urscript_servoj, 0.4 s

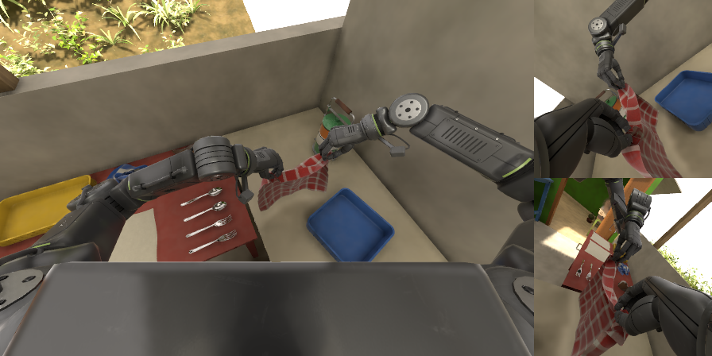R joints 58 66 -65 111 113 -59 -54, 435 -183 1120, 1 17 -99, 7 98 17, 0, tips 15 39 101, 20 50 105, 5 48 104, -9 36 47, -18 35 43. L joints 44 34 -60 137 39 -74 29, 373 -15 1119, 10 -14 -99, -56 81 -17, 0, tips 14 -37 102, 20 -49 105, 5 -48 104, -9 -36 47, -18 -35 43. Torso joints 889. Base. Head 0 60. Camera 120 -1 1542, 50 0 -87, 0 -100 0
servoj([1.0202, 1.1602, -1.1312, 1.9434, 1.9771, -1.0286, -0.9481]) # right
rq_move(255) # right
set_thumb([0.015, 0.039, 0.101]) # right
set_index([0.020, 0.050, 0.105]) # right
set_middle([0.005, 0.048, 0.104]) # right
set_ring([-0.009, 0.036, 0.047]) # right
set_little([-0.018, 0.035, 0.043]) # right
servoj([0.7619, 0.5968, -1.0526, 2.3884, 0.6881, -1.2979, 0.5027]) # left
rq_move(255) # left
set_thumb([0.014, -0.037, 0.102]) # left
set_index([0.020, -0.049, 0.105]) # left
set_middle([0.005, -0.048, 0.104]) # left
set_ring([-0.009, -0.036, 0.047]) # left
set_little([-0.018, -0.035, 0.043]) # left
set_torso([0.889])
set_base([0.000, 0.000, 0.0000])
set_head([0.0000, 1.0459])

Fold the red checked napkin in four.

servoj([1.0227, 1.1625, -1.1289, 1.9471, 1.9820, -1.0322, -0.9448]) # right
set_thumb([0.015, 0.050, 0.096]) # right
set_index([0.019, 0.041, 0.101]) # right
set_middle([0.005, 0.043, 0.101]) # right
set_ring([-0.009, 0.036, 0.046]) # right
servoj([0.7755, 0.5999, -1.0590, 2.3927, 0.6962, -1.2984, 0.5139]) # left
set_thumb([0.014, -0.050, 0.097]) # left
set_index([0.019, -0.038, 0.101]) # left
set_middle([0.004, -0.040, 0.100]) # left
set_ring([-0.009, -0.035, 0.047]) # left
set_little([-0.018, -0.034, 0.043]) # left
set_base([0.000, 0.000, 0.0005])
set_head([0.0022, 1.0456])
